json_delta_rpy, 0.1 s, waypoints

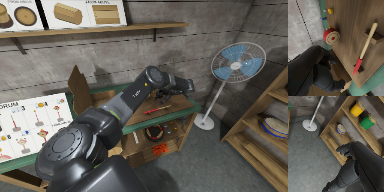R 419 -196 277, 0 0 -100, 100 0 0, 96, tips 15 -12 123, 21 106 124, 4 106 125, -13 107 122, -28 104 102. L 488 408 116, -80 23 -55, -38 -91 18, 31, tips 15 -15 124, 15 -77 125, 6 -44 74, -10 -40 66, -21 -39 60. Base. Head 48 38. Camera 62 64 603, 51 59 -63, 74 -67 -2

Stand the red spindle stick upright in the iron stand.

{"right": {"position": {"x": -0.1, "y": 0.1, "z": 0.0}}, "left": {"position": {"x": 0.2, "y": -0.6, "z": -14.2}, "rotation": {"roll": -0.1, "pitch": 0.0, "yaw": -0.2}, "grip": 0.23, "thumb": {"thumb_x": 0.0, "thumb_y": -5.4, "thumb_z": 0.0}, "index": {"index_x": 0.0, "index_y": 4.7, "index_z": -0.1}, "middle": {"middle_x": 0.3, "middle_y": 0.3, "middle_z": 0.4}, "ring": {"ring_x": -0.1, "ring_y": -0.2, "ring_z": 0.1}, "little": {"little_x": 0.6, "little_y": 0.1, "little_z": 0.7}}, "base": {"forward": -0.3, "left": 0.0, "turn_left": 0.0}, "head": {"pan": -1.0, "tilt": 0.1}}
